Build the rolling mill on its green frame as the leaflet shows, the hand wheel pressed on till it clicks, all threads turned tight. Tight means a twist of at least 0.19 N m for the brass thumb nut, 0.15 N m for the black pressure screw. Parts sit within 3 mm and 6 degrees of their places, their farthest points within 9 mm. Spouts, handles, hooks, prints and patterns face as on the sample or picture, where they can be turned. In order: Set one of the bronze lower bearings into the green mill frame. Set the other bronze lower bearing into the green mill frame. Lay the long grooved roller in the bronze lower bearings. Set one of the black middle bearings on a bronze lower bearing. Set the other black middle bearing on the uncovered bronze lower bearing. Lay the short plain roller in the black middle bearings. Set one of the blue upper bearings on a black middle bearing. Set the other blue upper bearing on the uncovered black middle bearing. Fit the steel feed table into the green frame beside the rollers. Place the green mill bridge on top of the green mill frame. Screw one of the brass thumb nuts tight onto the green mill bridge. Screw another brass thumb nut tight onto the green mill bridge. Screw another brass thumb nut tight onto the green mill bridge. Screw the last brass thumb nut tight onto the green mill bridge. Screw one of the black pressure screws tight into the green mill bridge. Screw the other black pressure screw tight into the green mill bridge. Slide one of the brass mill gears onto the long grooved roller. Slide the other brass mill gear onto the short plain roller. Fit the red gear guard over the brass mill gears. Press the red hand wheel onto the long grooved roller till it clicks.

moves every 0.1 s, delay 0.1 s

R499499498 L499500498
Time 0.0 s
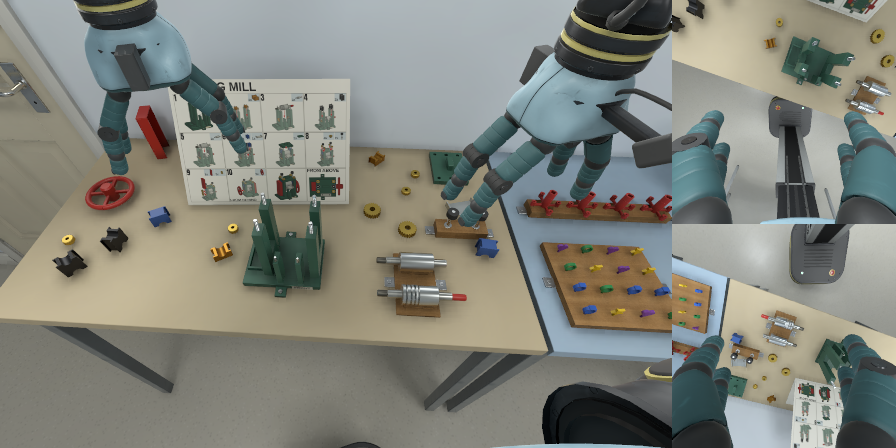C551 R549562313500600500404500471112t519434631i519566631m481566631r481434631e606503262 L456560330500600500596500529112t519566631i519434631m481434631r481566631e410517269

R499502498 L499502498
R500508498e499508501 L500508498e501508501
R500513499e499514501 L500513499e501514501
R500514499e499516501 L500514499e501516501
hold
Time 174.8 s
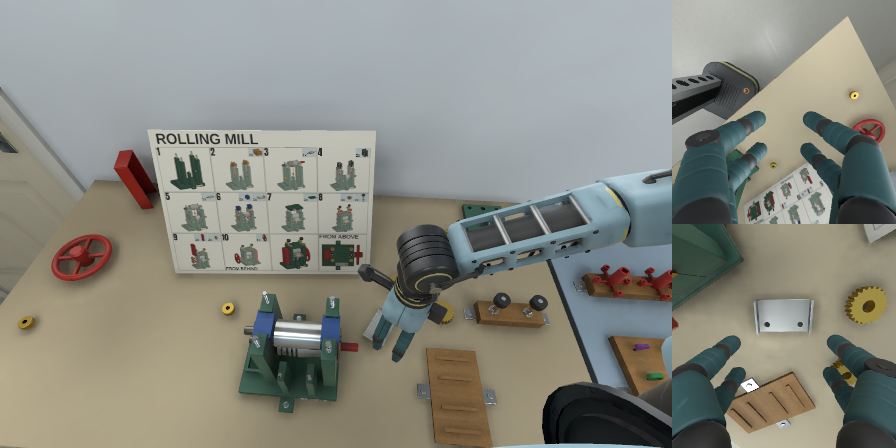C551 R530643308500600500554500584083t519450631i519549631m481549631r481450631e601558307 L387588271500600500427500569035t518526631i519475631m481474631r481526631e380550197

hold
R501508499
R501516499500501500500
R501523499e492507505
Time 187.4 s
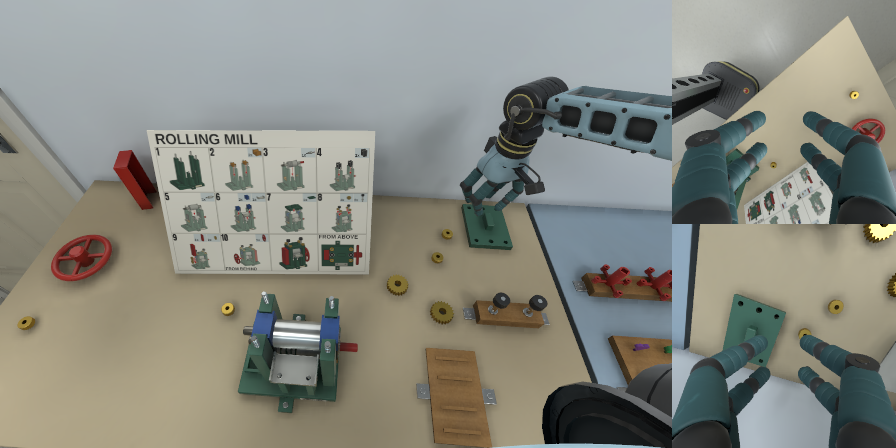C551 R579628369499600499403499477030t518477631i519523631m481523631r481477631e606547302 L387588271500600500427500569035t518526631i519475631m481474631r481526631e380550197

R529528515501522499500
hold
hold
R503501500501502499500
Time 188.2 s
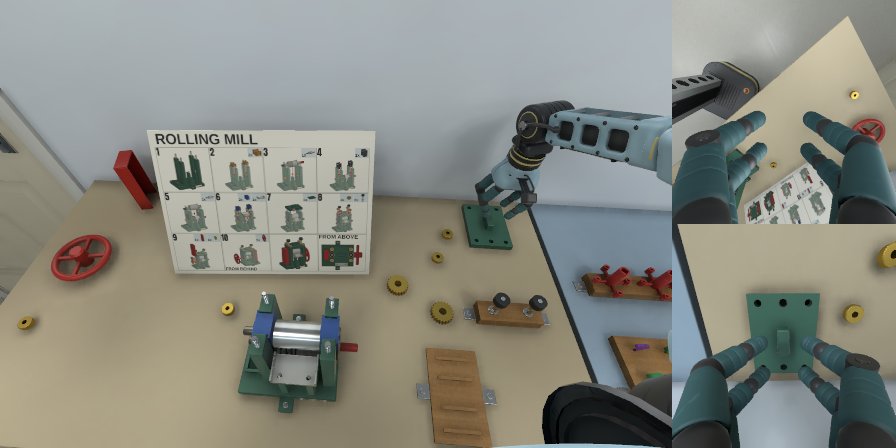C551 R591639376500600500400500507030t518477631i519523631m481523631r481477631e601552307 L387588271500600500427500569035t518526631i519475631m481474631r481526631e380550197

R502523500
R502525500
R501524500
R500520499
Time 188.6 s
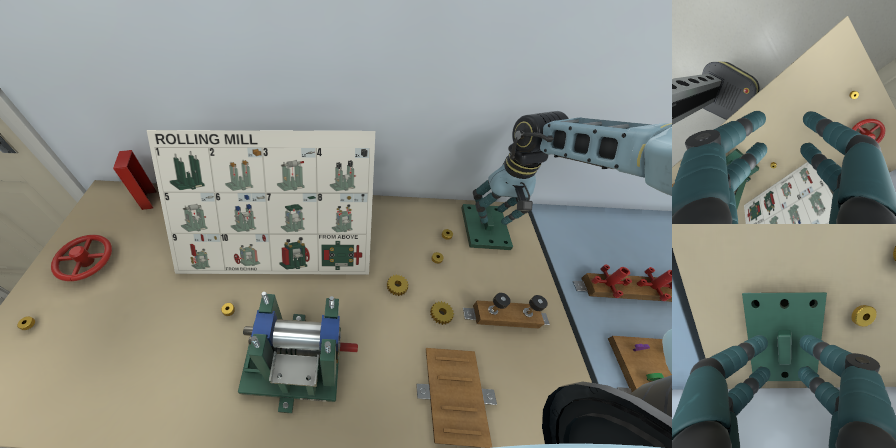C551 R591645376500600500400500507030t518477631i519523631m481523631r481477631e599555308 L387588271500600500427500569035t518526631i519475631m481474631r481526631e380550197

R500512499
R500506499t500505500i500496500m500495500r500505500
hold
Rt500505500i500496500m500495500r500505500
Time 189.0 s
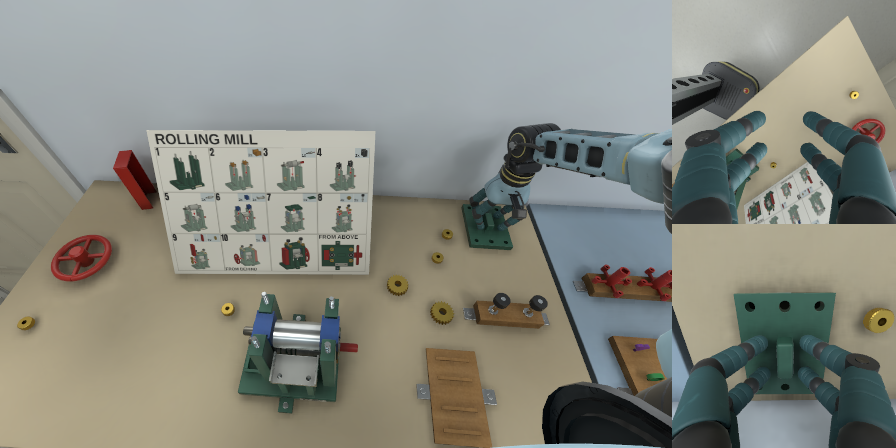C551 R591650376500600500400500507029t518478631i519523631m481522631r481478631e598557309 L387588271500600500427500569035t518526631i519475631m481474631r481526631e380550197

Rt500505500i500496500m500495500r500505500
Rt500505500i500496500m500495500r500505500
Rt500505500i500496500m500495500r500505500
Rt500505500i500496500m500500499r500505500
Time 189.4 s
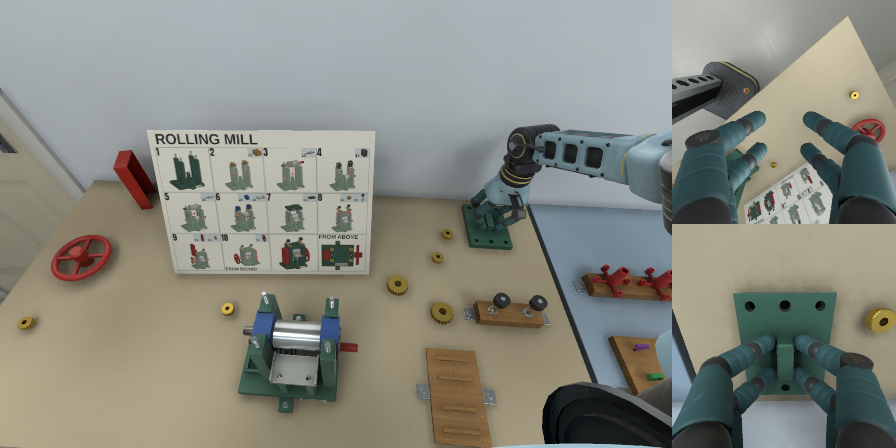C551 R591650376500600500400500507017t518485631i519518631m481516631r481484631e597558309 L387588271500600500427500569035t518526631i519475631m481474631r481526631e380550197

Rt501500500i500496500m500501499r500501500
Rt500507497i500489496m500487495r500511495
Rt500520489i500469483m500466482r500530482
Rt500531479i500456465m500454464r500543464
Rt500533476i500454460m500453459r500545459
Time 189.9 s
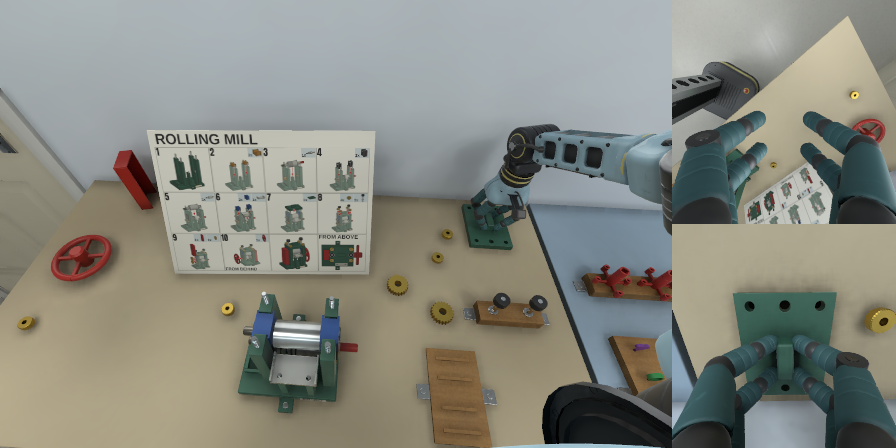C551 R591650376500600500400500507010t519488630i519514631m481514630r481488630e597558309 L387588271500600500427500569035t518526631i519475631m481474631r481526631e380550197

Rt500532478i500455461m500453460r500545460
hold
R500498499500501499500
hold
hold
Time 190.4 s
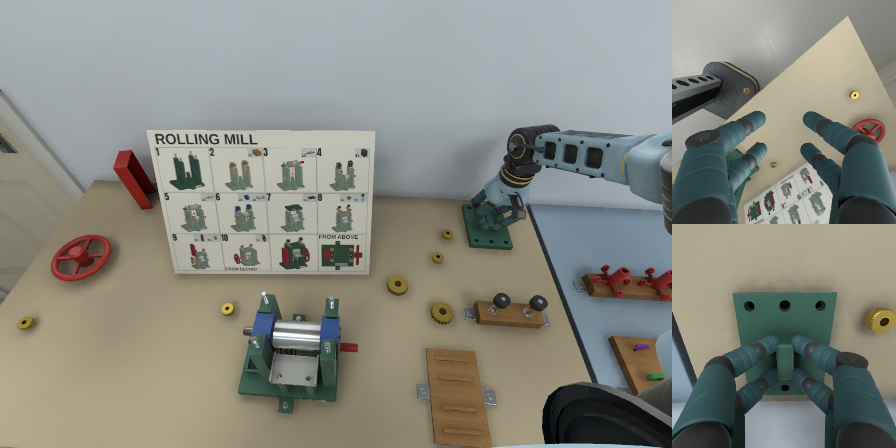C551 R591651376500600501400500507009t519489630i519514630m481514630r481489630e598558309 L387588271500600500427500569035t518526631i519475631m481474631r481526631e380550197

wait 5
R500497498
hold
hold
hold
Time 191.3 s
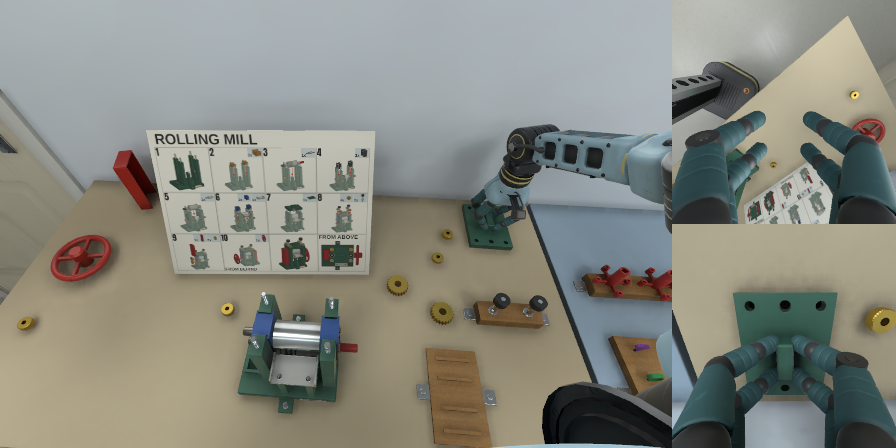C551 R591650376500600501400500507009t519489630i519514630m481513630r481489630e598557309 L387588271500600499427500569035t518526631i519475631m481474631r481526631e379550197

R499489498
R498480498500499500500
R491464494500496500500
R483451487500491500500i500455460
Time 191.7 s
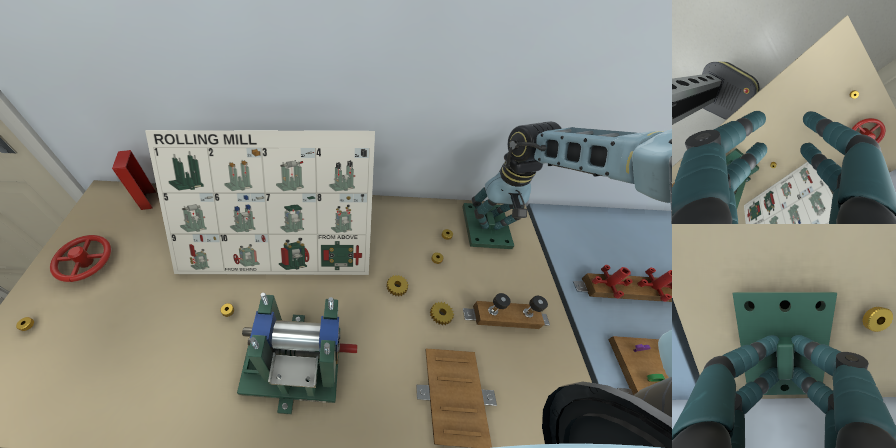C551 R591648375500600500400500507009t519489630i519514630m481513630r481489630e598556308 L387587271500600499427500569035t518526631i519475631m481474631r481526631e379550196

R471437479500485500500
R463432472500480500500
R457430469500477500500
R455431467500476500500
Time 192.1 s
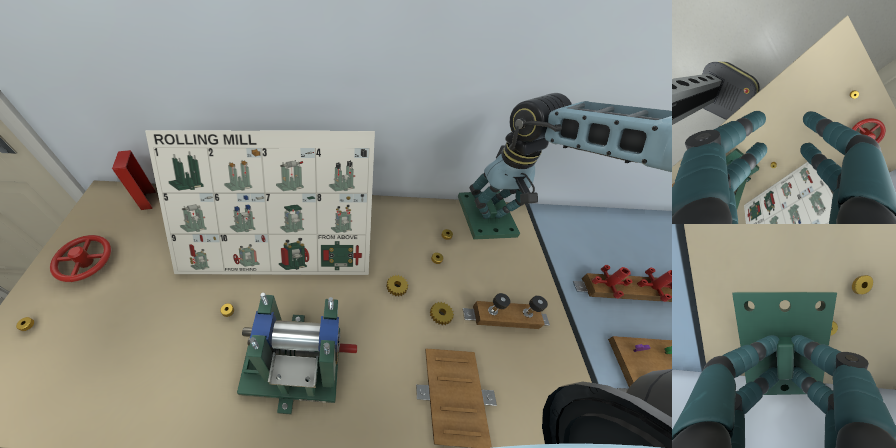C551 R582631369500600501400500491009t519489630i519514630m481513630r481489630e605549302 L387587271500600499427500569035t518526631i519475631m481474631r481526631e379550196

R453433467499475500500
R451436465499475500500
R447442462499474500500
R444448459500474500500e497486501
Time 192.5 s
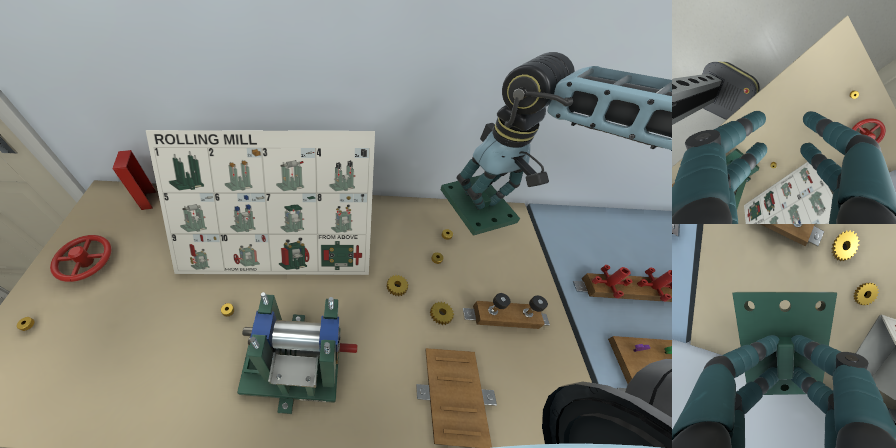C551 R568611359500600501406500465009t519489630i519514630m481513630r481489630e610544296 L387588271500600499427500569035t518526631i519475631m481474631r481526631e379550196

R440457456500473500500e492483506
R437465454499473500500e487481511
R435475452499473500500e482483516
R434483451499474500500e477483520
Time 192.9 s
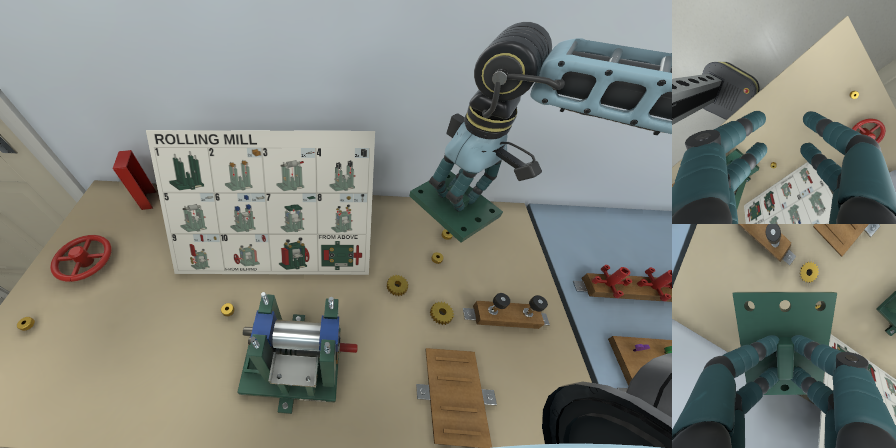C551 R549599346501600501420501440009t519489630i519514630m481513630r481489630e609540297 L387588271500600499427500569035t518526631i519475631m481474631r481526631e379550197

R433490451499474500500e471483524
R432493450499475501500e464482527
R432495450499475501500e458481528
R432494449499475501500e452481528
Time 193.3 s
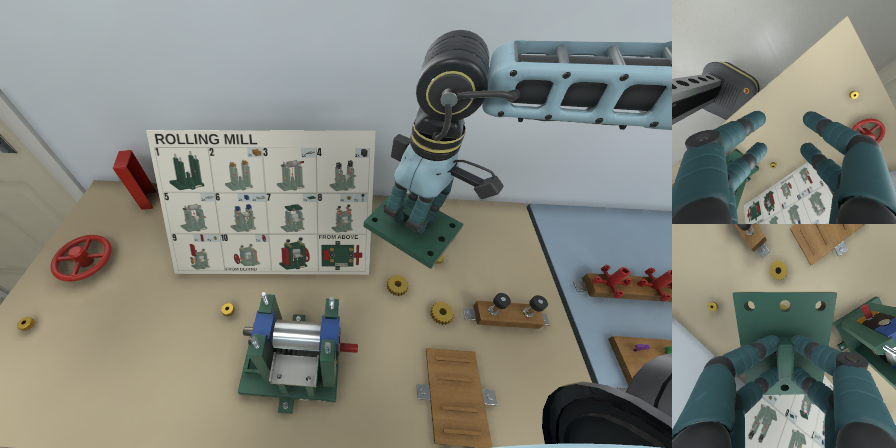C551 R529597332501600501440501420009t519489630i519514630m481513630r481489630e601535304 L387588271500600499427500569035t518526631i519475631m481474631r481526631e380550197

R432494449499475501500t499531479i500455459e444481527
R432493449499475501500e438483525
R432492449499475501500e433485522
R432491449499475501500e429487517
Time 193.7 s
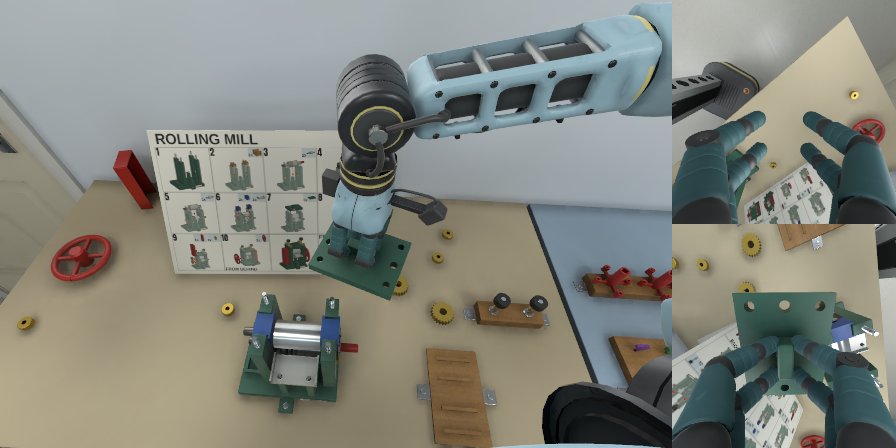C551 R508596317501600501463501407009t518489630i519514630m481514630r481489630e585529313 L387588271500600499427500569035t518526631i519475631m481474631r481526631e380550197

R434493451499476501500e428490512
R440497454499478501500e431495507
R456505465499483501500e447501504
R474511477e467505503
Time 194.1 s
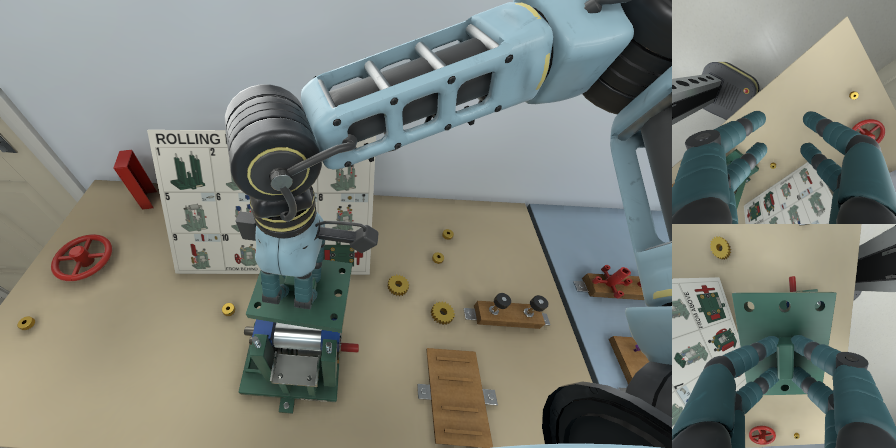C551 R488595302501600501488501401009t518489630i519514630m481514630r481489630e563525317 L387588271500600499427500569035t518526631i519475631m481474631r481526631e380550197

R490510489e484506502
Re493504501
hold
hold
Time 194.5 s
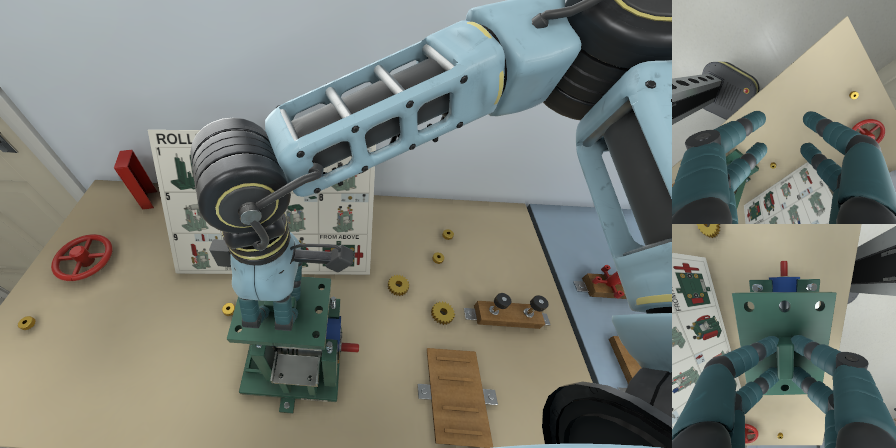C551 R483599299500600500494500400009t518489630i519514630m481514630r481489630e555526318 L387588271500600499427500569035t518526631i519475631m481474631r481526631e380550197

hold
hold
hold
R502497499
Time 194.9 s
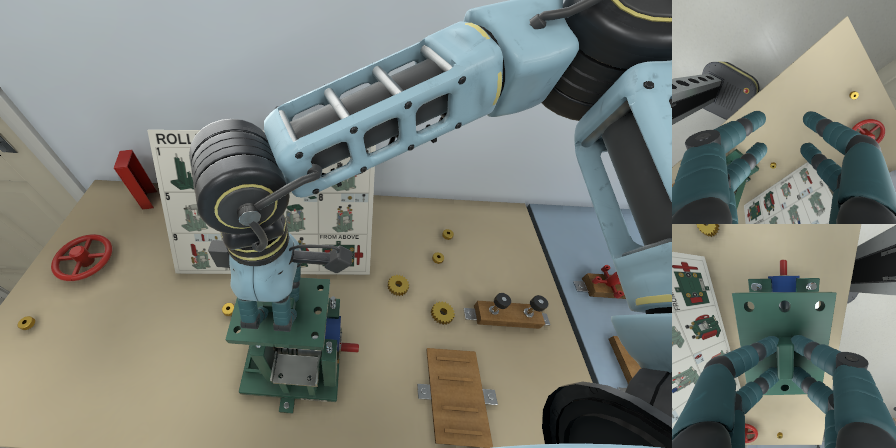C551 R483599298500600500494500400009t518489630i519514630m481514630r481489630e555527318 L387588271500600500427500569035t518526631i519475631m481474631r481526631e380550197

R503497498
hold
hold
hold
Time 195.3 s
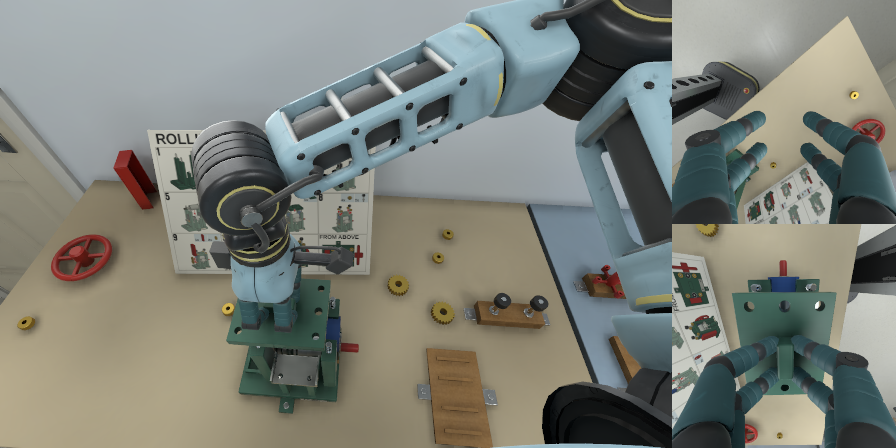C551 R483599298500600500494500400009t518489630i519514630m481514630r481489630e555527318 L387588271500600500427500569035t518526631i519475631m481474631r481526631e380550197

R501496499
hold
Rt500530480i500455458
R502497499
R504497499
R505498499499500500500
R507499499
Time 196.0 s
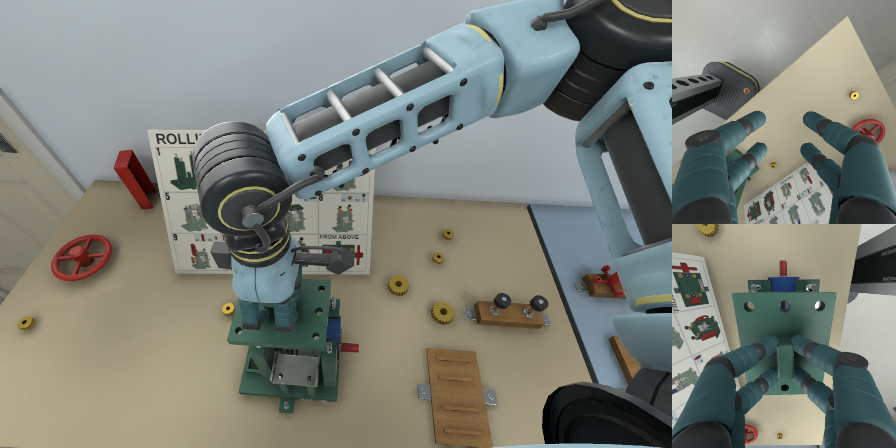C551 R483600298500600500494500400009t518489630i519514630m481514630r481489630e555527318 L387588271500600500427500569035t518526631i519475631m481474631r481526631e380550197

R508500499
R508500499499499501500
R508500499
R508500499498500501500
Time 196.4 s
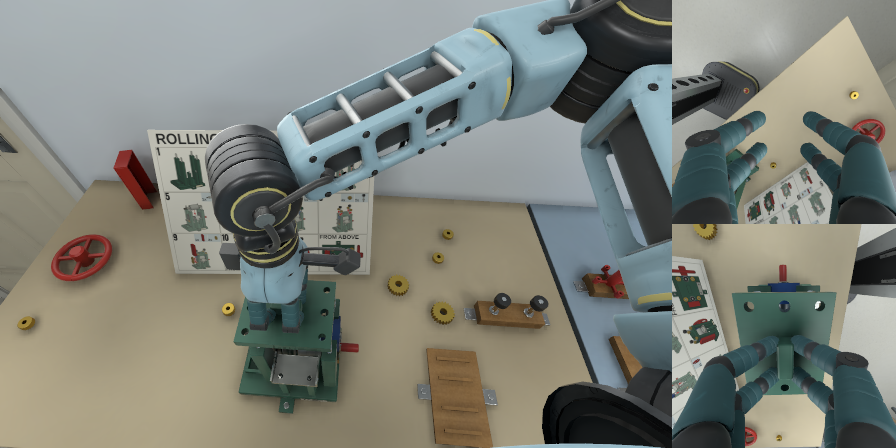C551 R485601298500600499494499400009t518489630i519514630m481514630r481489630e557528318 L387588271500600500427500569035t518526631i519475631m481474631r481526631e380550197

R507500499
R506501499
R504502499
R503504499
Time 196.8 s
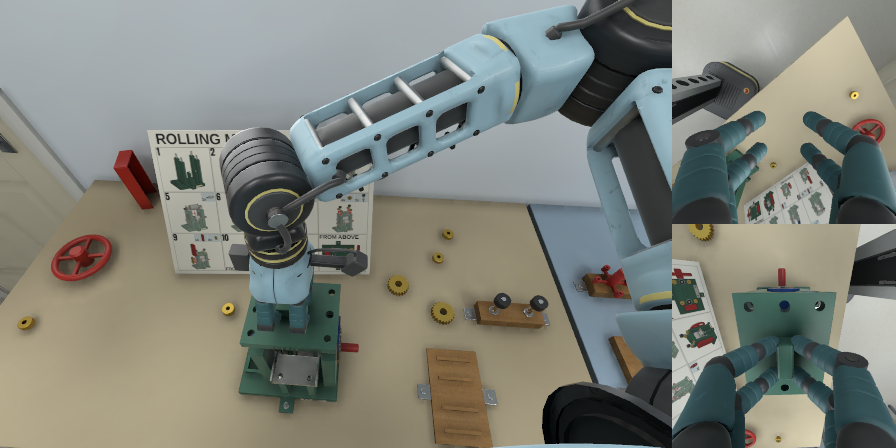C551 R487602298499600497494497400009t518489630i519514630m481513630r481489630e559529319 L387588271500600500427500569035t518526631i519475631m481474631r481526631e380550197

R502504499
R501504499
R501503499
R501503499
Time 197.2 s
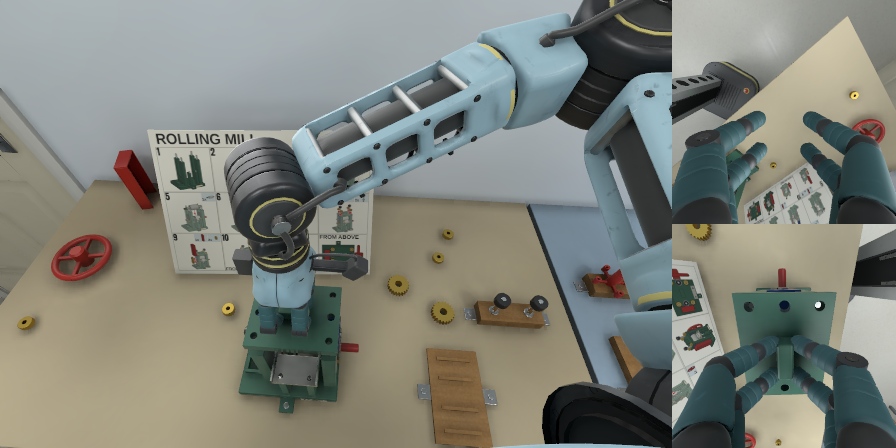C551 R487605298499600497494497400009t518489630i519514630m481513630r481489630e559530319 L387588271500600500427500569035t518526631i519475631m481474631r481526631e380550197

R502504499
R502504499
R502504499
R501504499
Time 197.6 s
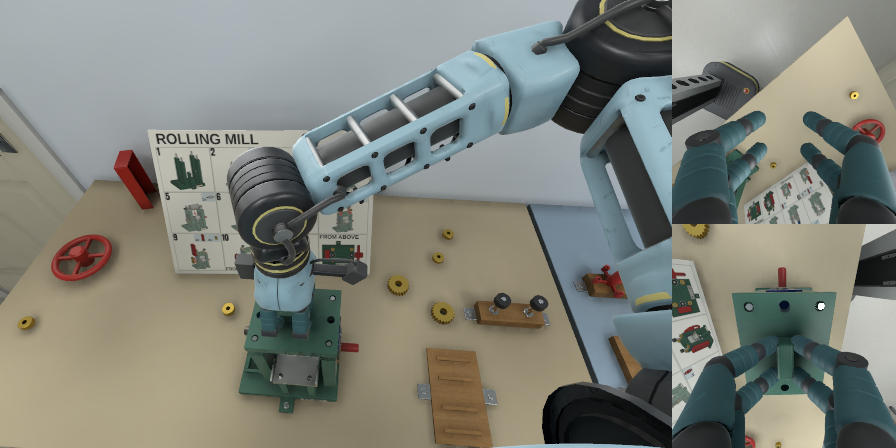C551 R487607299499600497494497400009t518489630i519514630m481513630r481489630e559531319 L387588271500600500427500569035t518526631i519475631m481474631r481526631e380550197

R501504499
R501503499
R502502499
R502501499
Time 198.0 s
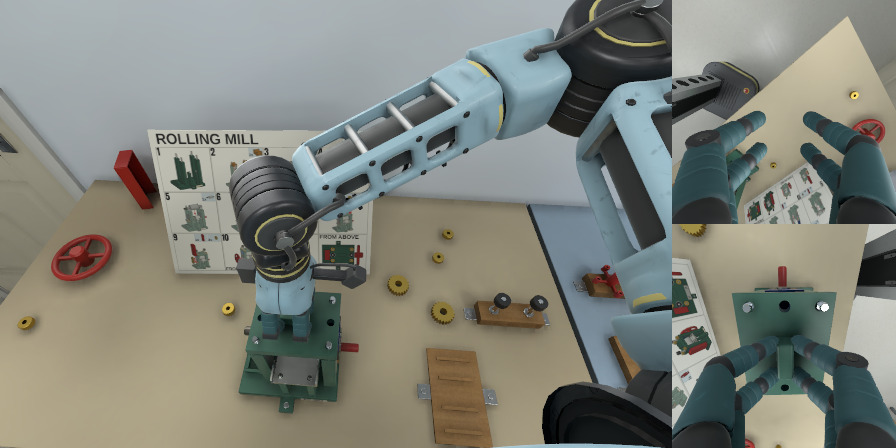C551 R487610299499600497494497400009t518489630i519514630m481514630r481489630e558532320 L387588271500600500427500569035t518526631i519475631m481474631r481526631e380550197

hold
hold
R501496499
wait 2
Rt500530481i500454457
hold
R502500499t500518491i500469480m500469482r500529482
Rt500502499i500497499m500497499r500503499
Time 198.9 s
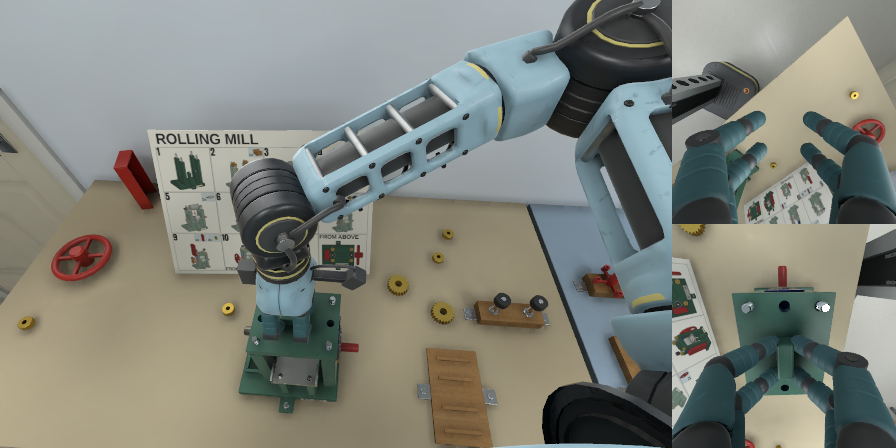C551 R487610299499600497494497400009t518489630i519514630m481514630r481489630e558532320 L387588271500600500427500569035t518526631i519475631m481474631r481526631e380550197

Rt500498500i500502500m500502500r500498500
Rt500496500i500504500m500504500r500496500
Rt500492500i500507500m500507500r500492500
Rt500491501i500508500m500508500r500490500
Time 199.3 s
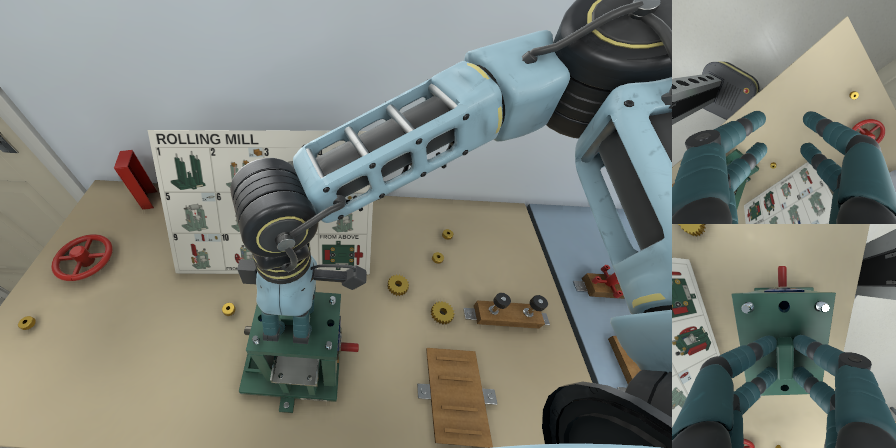C551 R487610299499600497494497400016t518485630i519517631m481517631r481485630e558532320 L387588271500600500427500569035t518526631i519475631m481474631r481526631e380550197

Ri500505500m500505500r500493500
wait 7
Rt500498500
hold
Rt500498500
Rt501499501
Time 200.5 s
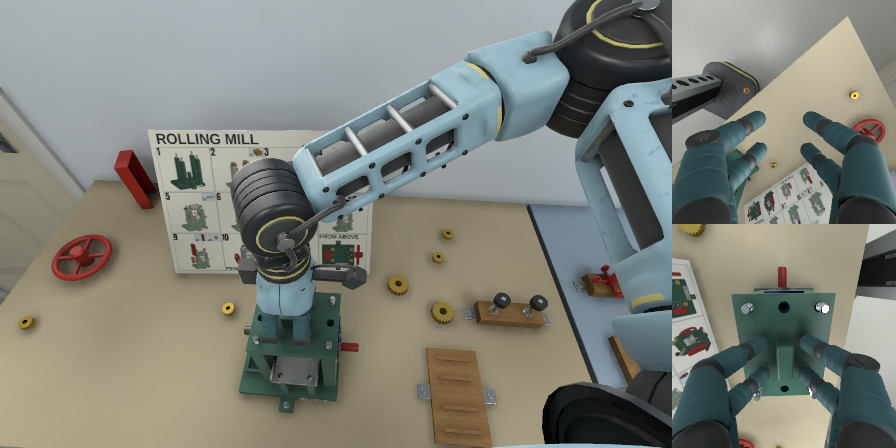C551 R487610299499600497494497400031t518476631i519523631m481523631r481477631e558532320 L387588271500600500427500569035t518526631i519475631m481474631r481526631e380550197

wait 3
R501490499t500497500i500503500m500503500r500497500
R504480501500499501500
R516471510499497502500
R531469521499495504500
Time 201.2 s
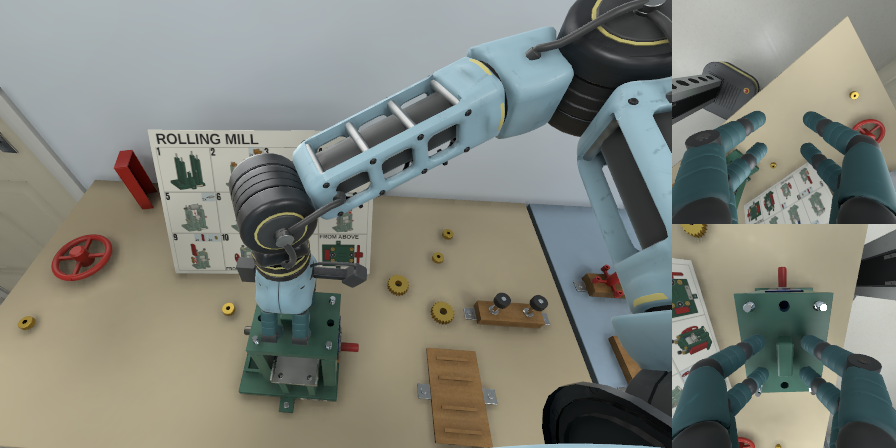C551 R487608299499600497494497400035t519474631i519525631m481525631r481475631e559531320 L387588271500600500427500569035t518526631i519475631m481474631r481526631e380550197

R547475533498493506500t499501499
R558484542498491508500
R564491547497490509500t500501500
R567495549498489509500
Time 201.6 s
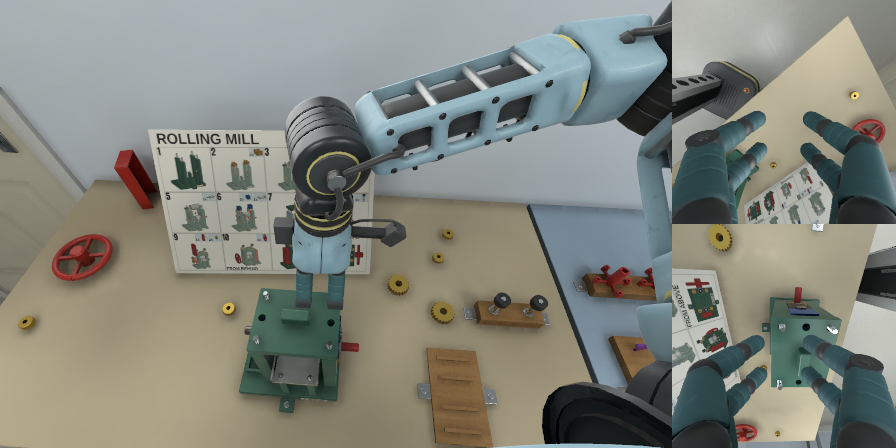C551 R499599308493600495501495400036t518474631i519526631m481526631r481474631e578532317 L387588271500600500427500569035t518526631i519475631m481474631r481526631e380550197

R568499548498489509500
R568503548499489509500e556521462
R566512547499489509500
R564523546499488509500
